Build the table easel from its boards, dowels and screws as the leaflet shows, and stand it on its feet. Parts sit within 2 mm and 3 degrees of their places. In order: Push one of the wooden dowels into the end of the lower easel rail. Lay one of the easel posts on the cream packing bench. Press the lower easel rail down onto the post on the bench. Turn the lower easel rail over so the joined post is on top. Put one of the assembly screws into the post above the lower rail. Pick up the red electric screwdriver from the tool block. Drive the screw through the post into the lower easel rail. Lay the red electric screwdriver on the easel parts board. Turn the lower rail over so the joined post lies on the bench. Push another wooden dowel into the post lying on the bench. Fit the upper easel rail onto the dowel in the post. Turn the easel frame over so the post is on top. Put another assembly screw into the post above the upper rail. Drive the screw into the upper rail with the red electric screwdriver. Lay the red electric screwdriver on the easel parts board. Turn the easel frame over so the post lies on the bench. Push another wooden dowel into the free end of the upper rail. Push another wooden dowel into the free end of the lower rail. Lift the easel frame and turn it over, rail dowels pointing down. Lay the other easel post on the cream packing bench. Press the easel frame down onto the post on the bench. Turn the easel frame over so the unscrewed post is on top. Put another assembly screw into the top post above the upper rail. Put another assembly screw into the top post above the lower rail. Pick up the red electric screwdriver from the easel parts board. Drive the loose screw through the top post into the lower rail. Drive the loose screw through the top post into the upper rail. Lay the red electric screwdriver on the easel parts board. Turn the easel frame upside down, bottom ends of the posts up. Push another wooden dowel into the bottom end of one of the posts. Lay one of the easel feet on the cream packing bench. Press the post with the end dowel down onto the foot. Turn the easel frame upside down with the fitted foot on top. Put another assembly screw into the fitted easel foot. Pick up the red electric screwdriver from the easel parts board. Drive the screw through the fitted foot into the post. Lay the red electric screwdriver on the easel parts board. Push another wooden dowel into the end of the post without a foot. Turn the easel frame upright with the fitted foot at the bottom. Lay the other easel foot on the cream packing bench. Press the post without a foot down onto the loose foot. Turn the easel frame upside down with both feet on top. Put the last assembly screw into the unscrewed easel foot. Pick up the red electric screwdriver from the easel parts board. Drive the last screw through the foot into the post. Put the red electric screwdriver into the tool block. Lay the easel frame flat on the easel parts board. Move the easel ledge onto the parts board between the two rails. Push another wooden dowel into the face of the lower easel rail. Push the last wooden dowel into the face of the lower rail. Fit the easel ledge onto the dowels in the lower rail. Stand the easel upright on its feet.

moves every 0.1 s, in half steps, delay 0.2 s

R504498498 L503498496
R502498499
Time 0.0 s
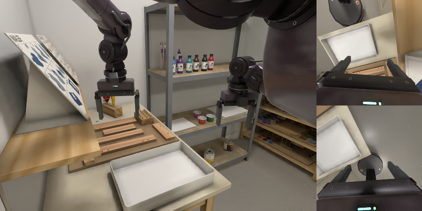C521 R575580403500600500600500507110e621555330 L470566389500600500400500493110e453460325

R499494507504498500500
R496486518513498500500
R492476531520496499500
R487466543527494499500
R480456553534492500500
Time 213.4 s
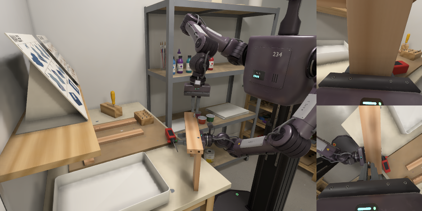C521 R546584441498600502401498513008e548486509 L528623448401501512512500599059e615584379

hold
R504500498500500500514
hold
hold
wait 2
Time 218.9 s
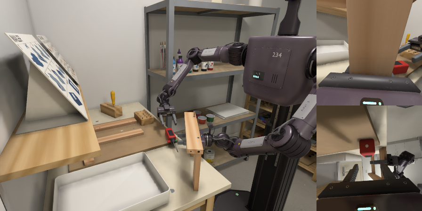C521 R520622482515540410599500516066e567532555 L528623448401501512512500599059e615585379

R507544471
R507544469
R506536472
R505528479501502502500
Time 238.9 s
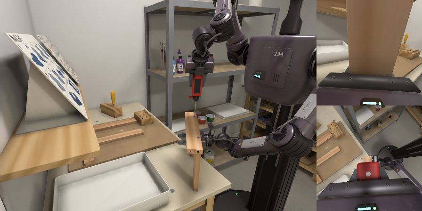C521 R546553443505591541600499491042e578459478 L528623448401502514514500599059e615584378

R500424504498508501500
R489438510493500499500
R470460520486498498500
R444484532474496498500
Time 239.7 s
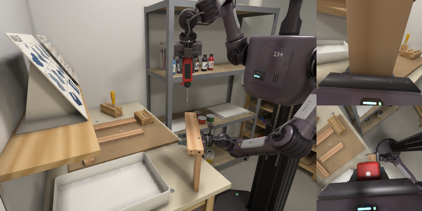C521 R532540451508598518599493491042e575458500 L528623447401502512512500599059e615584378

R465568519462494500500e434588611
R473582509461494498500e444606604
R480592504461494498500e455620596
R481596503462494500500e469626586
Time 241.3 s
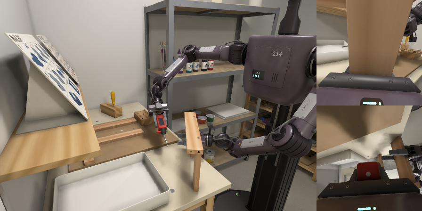C521 R506617461515553416599496516042e556532545 L528623447401502512512500599059e615584378

R500548496485498501500
R502536495
R504530495
R503524496498500501500
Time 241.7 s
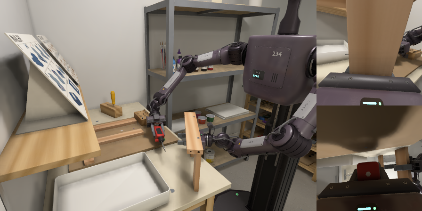C521 R504630462516540410598499517042e554545538 L528623447401502512512500599059e615584378

R504520498
R504512498
R504506498500500500524
hold
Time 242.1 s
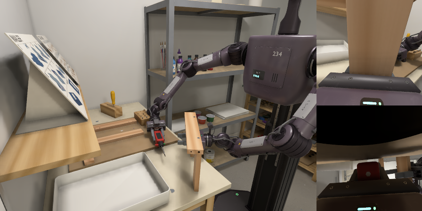C521 R505636462516539410598500517042e554549535 L528623447401502512512500599059e615584379

R502498499
R502498499
hold
hold
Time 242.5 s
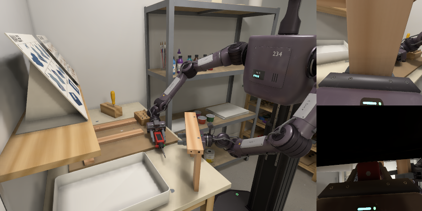C521 R504636461516539410598500517065e554549535 L528623447401502512512500599059e615584379

hold
hold
R502492499 L503492501
R502482499 L502484499503500501500
R504466500 L502460495509500500500
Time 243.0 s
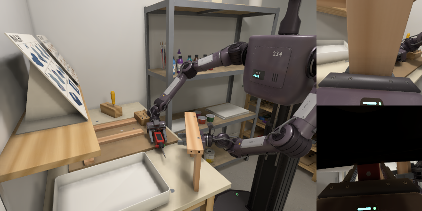C521 R504636461516539409598499517066e554549535 L528623447401501512512500599059e615584379

R504454500 L501436488515500499500
R503446505504502498500 L500414479521500498500
R498444514506506495460 L500400475528500497500e483470446
R493456531513510486460 L499394473531498495500e484468448
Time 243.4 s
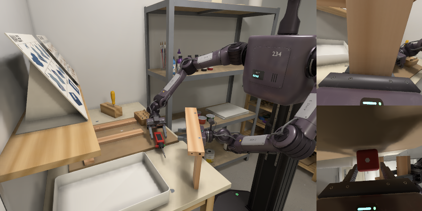C521 R504628462516540410599499516066e555542540 L528611445401501512512485598059e614581371

R489470544520516478460 L498394474531500495500e490470451
R486480559525522471500 L497400472534500496500e496470454
R484490569530526466469 L499410469536500495500e501474459
R483492575533528464500 L500426466540500495500e506478461
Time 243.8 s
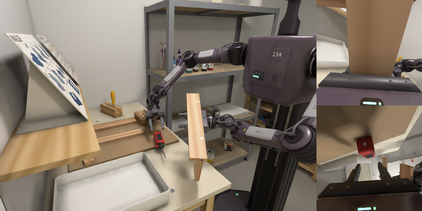C521 R501621471512551415598482503037e557533547 L527589439401501512510457590059e613575360

R483494575533528464500 L498444462545500495500e512482462
R483492575532530467500 L499458460548498493500e518486466
R481494576533534469500 L498466458550498492500e523488466
R482494577533536472500 L498466458551498494500e523488466
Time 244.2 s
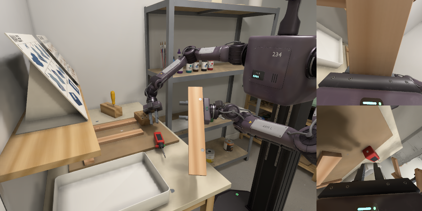C521 R497619488510568427588460474020e558526548 L526576432401501511507425566059e617571352

R482492577532536474500 L500464457551500494500e524486465
R482492577532538474500 L500460457550500492500e524484465
R481492576531540477500 L500458457550500492500e525482466
R481492576530542480500e486500487 L498464458550500492500e525484471
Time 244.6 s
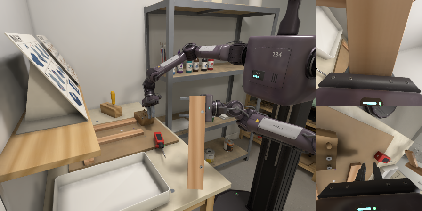C521 R492618505507582443566454441020e558523548 L526568422401500511503404527059e623569344

R482490577531544481500e484504483 L498470458551500494500e526486473
R484492576532544483500 L500478457553498493500e527488474
R483490575529544487500 L500486457553500493500e529488478
R482490577528546490500 L501494459553500493500e532490479
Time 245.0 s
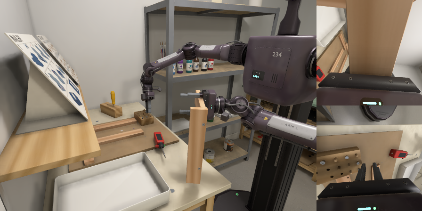C521 R487617523503592462535463414020e556522546 L525562413401500510498401483059e630567338

R482490577529548491500 L501500459554500492500e529490482
R482490577530548493500 L498504458554500492500e530492484
R484490576529546494500 L498510458554500492500e529494487
R486490568525542496500 L500518457554498492500e527496488
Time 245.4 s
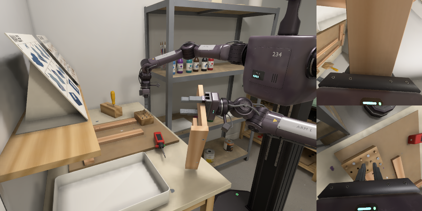C521 R482615540500598482499482402020e554521543 L524562404401500511494418443059e638566334

R490490555521536498500 L501526459553498493500e526500493
R495492539515524499500 L501544463549500495500e524506499
R499494523511514499500 L500564466545500495500e521510505
L500582470540500495500e515518510
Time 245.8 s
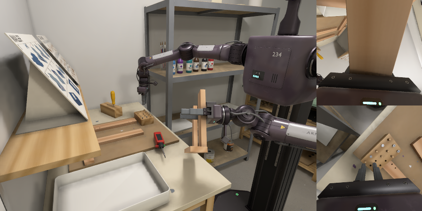C521 R479614552499600498473498404020e550522537 L523569396400499510492448415059e644566333

R503496501 L499592473537500494500e511524517
R504498500500500500500 L502600474537500492500e508528520
L502600474537500492500e505526522
L502594478533500494500e501528524
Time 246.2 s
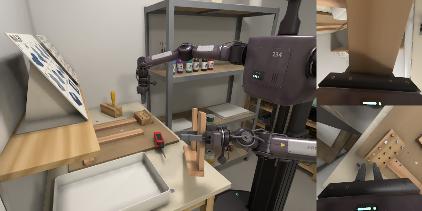C521 R478613554500600500470500405020e549523536 L522590389400499509491475403059e648571336

L503580480529500494500e498526526
L503560485520500496500e498520522
L502540490514500497500e495514516
L503524496e494510510
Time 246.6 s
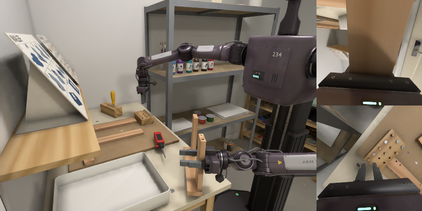C521 R478613554500600500470500405020e549523536 L522608385400499509491496401059e649577341

L504512500e494506505
Le496502505
hold
hold
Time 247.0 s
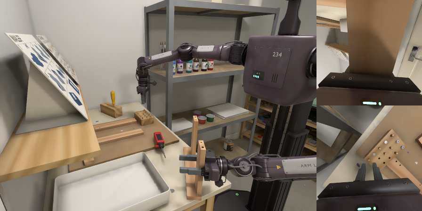C521 R478613554500600500470500405020e549523535 L522611385400499509491500400059e648578342

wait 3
R506496499
hold
R506496499
hold
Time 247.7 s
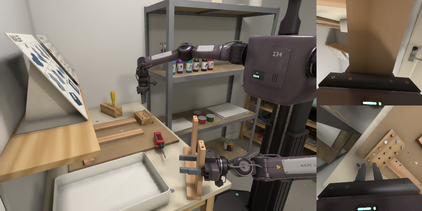C521 R478613554500600500470500405020e549523536 L522611385400499509491500400059e648577342

hold
hold
R504502498 L503502501
R504510498 L503502501498500501500
R504520500 L503500501
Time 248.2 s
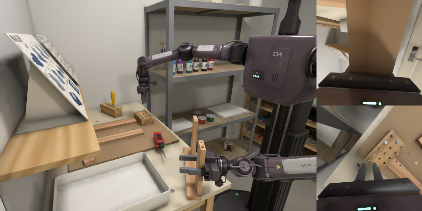C521 R478613554500600500470500405020e549523536 L522611385400499509491500400059e648577342

R504530500 L504500503499500503500
R504536498
R503536496 L502500504500500504500
R504532498
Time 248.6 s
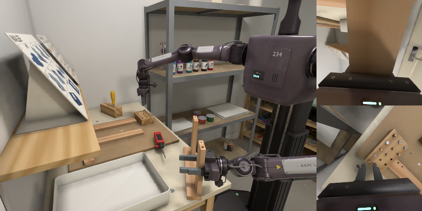C521 R478619554500600500470500405020e548527534 L522611385400499509491500400059e648578342

R504524500 L503502501
R505514497
R504506498
R504502498
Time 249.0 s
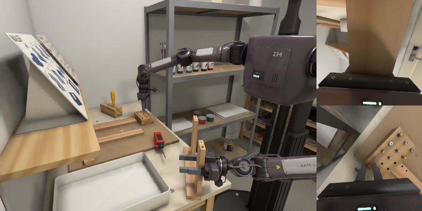C521 R478626554500600500470500405020e547531532 L522611385400499510490500400059e648578343

R504498498500502500500
hold
R504498500500500500480
hold
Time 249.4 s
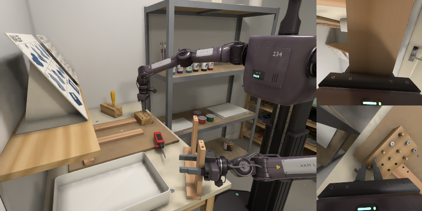C521 R478627554500600500469500405020e547531531 L522611385400499510490500400059e648578343

hold
hold
hold
hold
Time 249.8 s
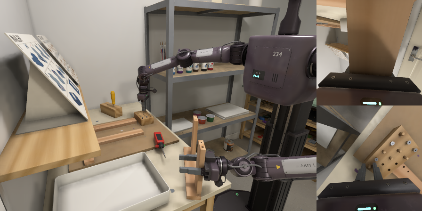C521 R478627554500600500470500405009e547531531 L522611385400499510490500400059e648578343

hold
hold
R505488497
R505478497
R506464495
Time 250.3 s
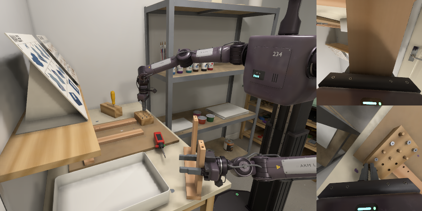C521 R478626554500600500469500405006e547531532 L522611385400499510490500400059e648578343

R510452493500502500500
R518444479500506500500
R530442462500510500500
R542444442500514500500
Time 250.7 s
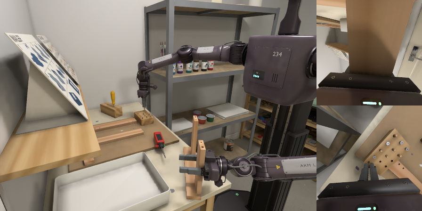C521 R480617552500600500467500405006e550524538 L522611385400499509491500400059e648578343

R550448428499518498500
R555452419499520498500
R557456416499522498500
R557456416499522498500
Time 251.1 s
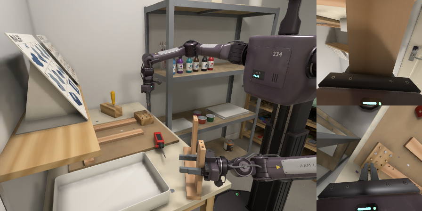C521 R490606538499600500456500410006e561518551 L522611385400498509491500400059e648578343

R557456416499522498500e515488510
R557456416499522498500e508470503
R557456416499522498500e503460496
R559454415499522498500e497458490
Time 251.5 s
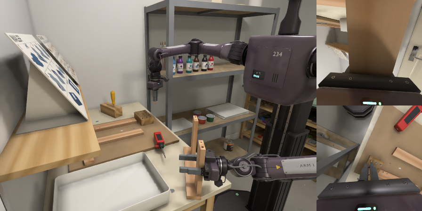C521 R502596520499600500441500419006e566515555 L522611385400498509491500400059e648578343

R560456417499522498500e494454485
R560456417498522496500e492454481
R558456417498522496500e488458477
R558456417501522497500e482458471
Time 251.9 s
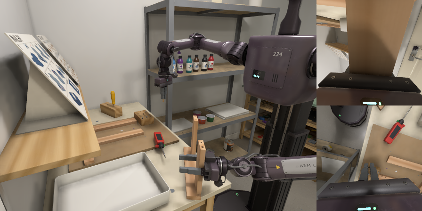C521 R515586502499600500429499430006e566507553 L522611385400498509491500400059e648578343

R557456416501522497500e480456466
R553462411499522498500
R546468408498522496500e473450449
R538474405498522496500e472442433
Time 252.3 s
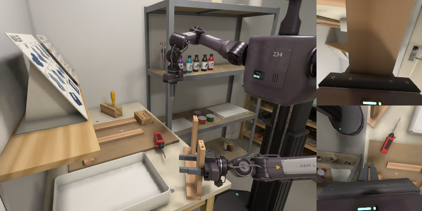C521 R527577484499600500418499443006e563498547 L522611385400498509491500400059e648578343

R529480401499522498500e469450424
R520488397499522498500e463464416
R514494393499522498500e461474408
R511498392499522498500e465480403
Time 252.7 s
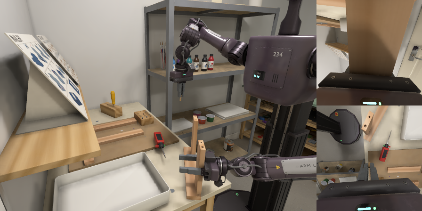C521 R533573462500600500409500458006e556487531 L522611385400498509491500400059e648578343

R510500391497520499500
R510498391498520501500
R510498393500522500500
R508500394500522500500
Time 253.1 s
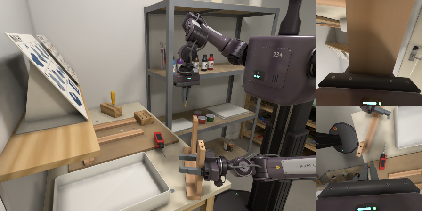C521 R536572438501600500404501473006e550484509 L522611385400498509491500400059e648578343

R508500394497522499500e497502395
R510498393497522499500e514490393
R508498394498520501500e522494391
R508498394498520501500
